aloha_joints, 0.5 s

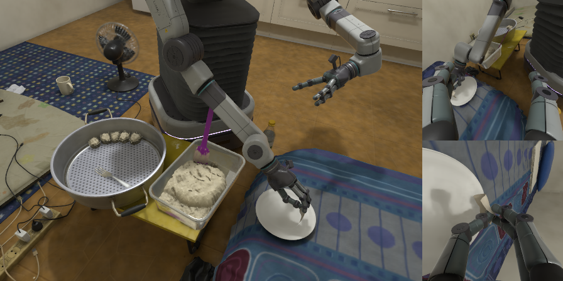R joints 50 -10 -37 36 -23 -4 30, 767 52 288, 69 44 -58, 49 31 81, 0, tips 0 -6 147, 12 6 148, -12 5 148. L joints 14 43 -3 115 105 -77 -11, 491 201 502, -6 -91 -41, -94 20 -29, 126, tips 0 75 145, 12 -74 147, -12 -74 147. Torso joints 17. Camera 1085 -425 994, -67 31 -68, 38 92 5
[0.242, 0.754, -0.056, 2.007, 1.825, -1.341, -0.194, 1.00, 0.000, 0.075, 0.145, 0.012, -0.074, 0.147, -0.012, -0.074, 0.147, 0.873, -0.167, -0.653, 0.628, -0.398, -0.074, 0.528, 0.00, 0.000, -0.006, 0.147, 0.012, 0.006, 0.148, -0.012, 0.005, 0.148, 0.017]

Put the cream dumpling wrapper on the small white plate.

[0.242, 0.754, -0.057, 2.007, 1.825, -1.341, -0.194, 1.00, 0.000, 0.075, 0.145, 0.012, -0.074, 0.147, -0.012, -0.074, 0.147, 0.866, -0.187, -0.605, 0.581, -0.415, -0.053, 0.504, 0.00, 0.000, 0.001, 0.144, 0.012, 0.000, 0.145, -0.012, -0.001, 0.145, 0.017]
